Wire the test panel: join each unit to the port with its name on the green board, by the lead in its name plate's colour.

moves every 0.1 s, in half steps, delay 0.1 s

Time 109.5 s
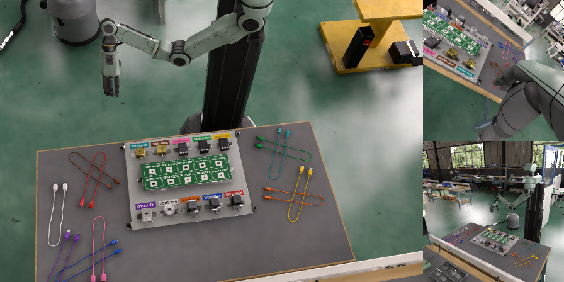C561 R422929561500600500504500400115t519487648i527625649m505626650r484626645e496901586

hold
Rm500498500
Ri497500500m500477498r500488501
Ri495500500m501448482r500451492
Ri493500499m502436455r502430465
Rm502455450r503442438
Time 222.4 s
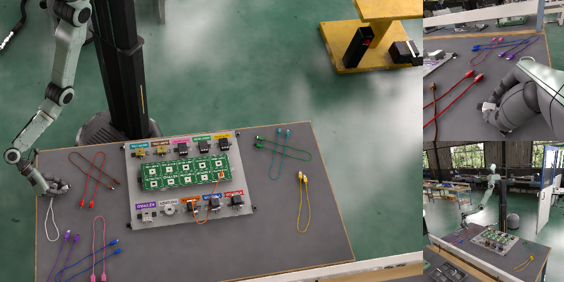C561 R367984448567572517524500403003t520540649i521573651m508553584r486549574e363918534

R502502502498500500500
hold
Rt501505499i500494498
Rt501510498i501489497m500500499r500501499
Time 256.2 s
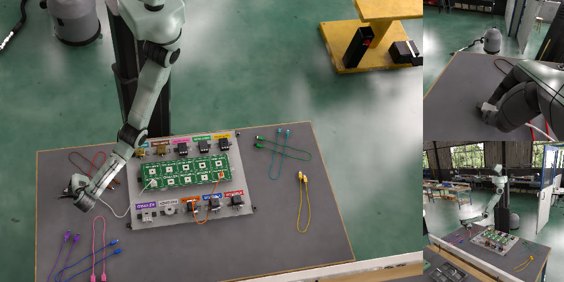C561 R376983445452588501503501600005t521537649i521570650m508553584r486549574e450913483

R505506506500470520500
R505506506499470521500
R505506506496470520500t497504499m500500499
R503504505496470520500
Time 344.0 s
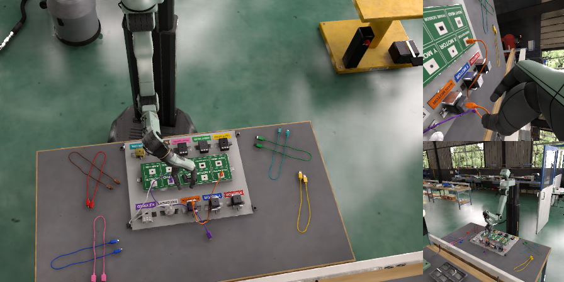C561 R508944439512576436598501518016t520532649i520581650m508553590r486548580e460939541

hold
hold
B503500502
B514500509
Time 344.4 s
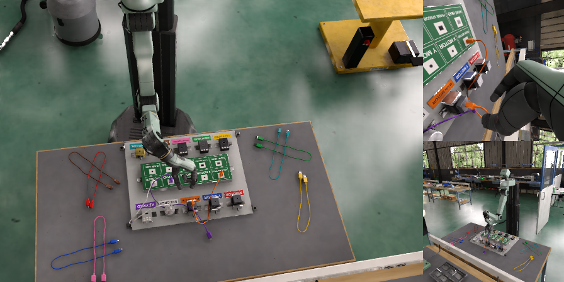C561 R508944439512575435598500518016t520532649i520581650m508553590r486548580e460939541

B528500518
B540501526
R503508492 B546501530
B546501529
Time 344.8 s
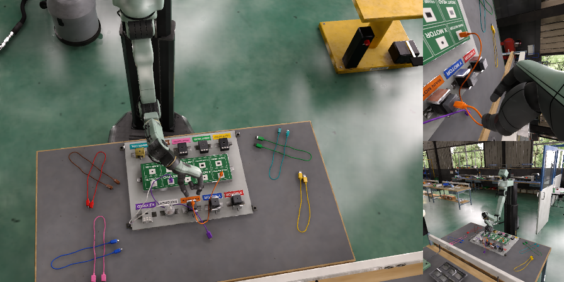C561 R516943431515575436597500523016t520532649i520581650m508553590r486548580e462939530

B541501526
B531501521
R499496504 B517500511
R497496504
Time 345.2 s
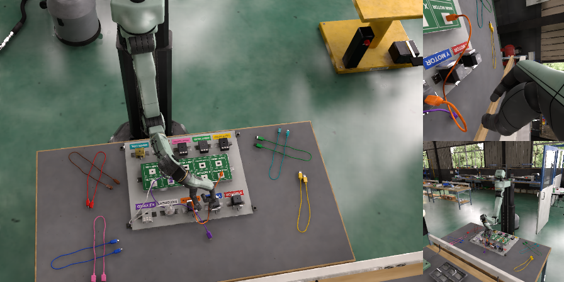C561 R530944418520576438595500531016t520532649i520581650m508553590r486548580e468939513

hold
hold
hold
hold
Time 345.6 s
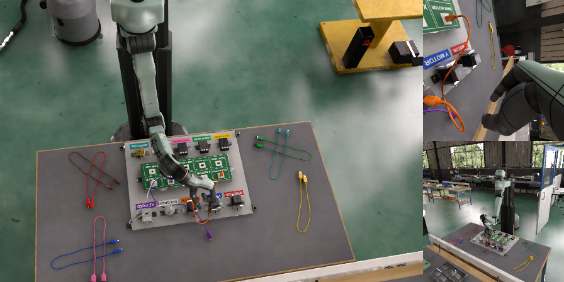C561 R530943418520575437595500531016t520532649i520581650m508553590r486548580e468939512

hold
hold
hold
hold
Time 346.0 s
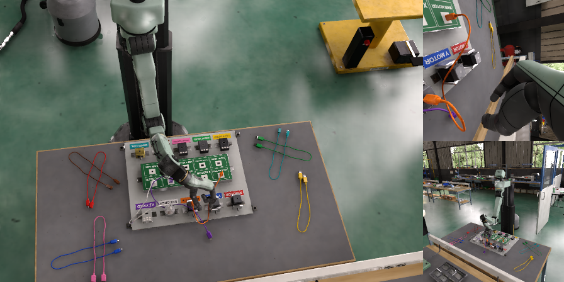C561 R530944418520575438595500531016t520532649i520581650m508553590r486548580e468939512

hold
R501490496500506498500i500499500
R501480494503512495500
R504474489506524489500
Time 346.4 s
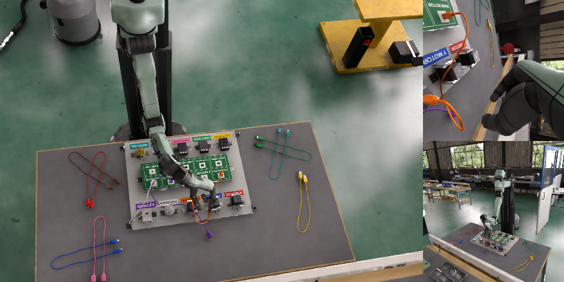C561 R530942417519576437596499528016t520532649i520581650m508553590r486548580e468939512

R506474481509536486500
R509482475512544482500
R510492471513550478500
R508504471511552478500
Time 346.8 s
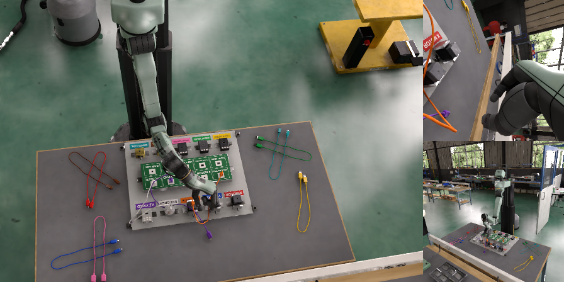C561 R531938413511579440599486499016t520532649i520580650m508553590r486548580e470939512

R508512473510552480500
R507520475512550480500
R507524477513550478500
R506526481511552478500
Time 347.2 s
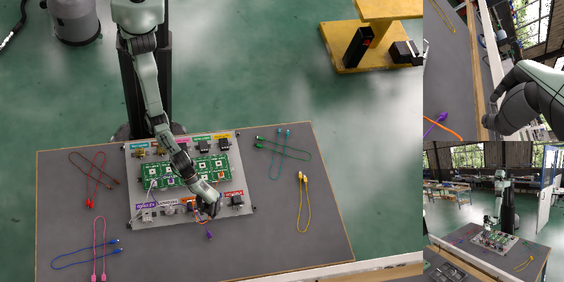C561 R532941407501584446587473459016t520532649i520580650m508553590r486548580e472940515

R503528484510552480500
R503530486510552480500
R503532486512552480500
R503530486512552480500
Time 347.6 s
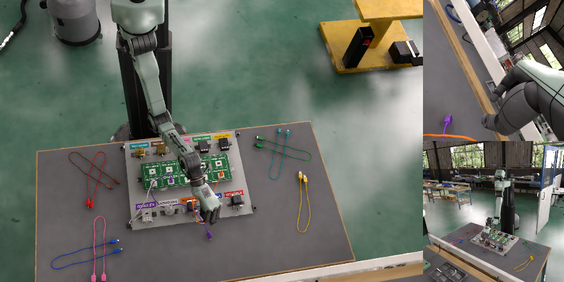C561 R533948404496589455559466426016t520532649i520580650m508553590r486548580e475940518

R502530488512552480500
R502532492512550480500
R499532494512550480500
R500532492512552480500
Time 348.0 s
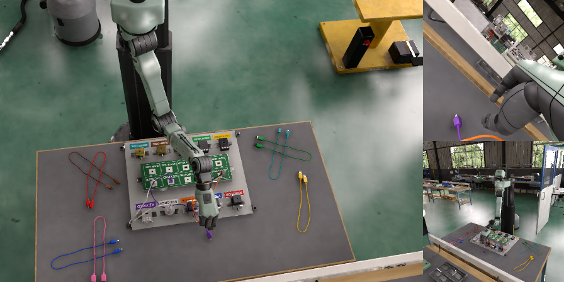C561 R533955402495594467520468407016t520532649i520580650m508553590r486548580e480938516

R500532492512552480500
R499532494512552480500
R499532496513552478500
R499532496513550478500
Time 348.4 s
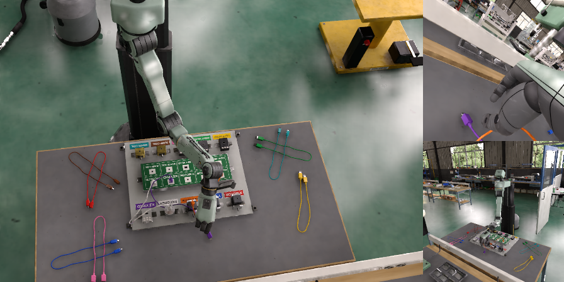C561 R533962400500597478477478405016t520532649i520580650m508553590r486548580e486934512

R497530495512550480500
R497530497512548480500
R498528498512544482500
R498520500511534486500
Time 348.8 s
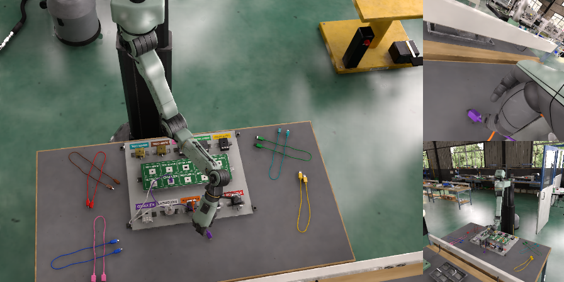C561 R533970400509599485441493419016t520532649i520580650m508553590r486548580e492928505

R498512500506522491500
R498506500503510497500
hold
hold
